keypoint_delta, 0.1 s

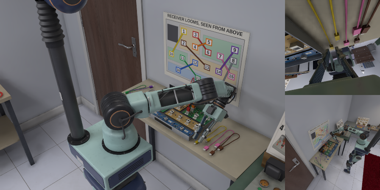R 229 956 1046, -56 71 -43, 61 0 -79, 24. Base. Camera 991, -3 55 84, 100 6 0

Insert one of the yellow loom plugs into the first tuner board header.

R499509500 B500500500
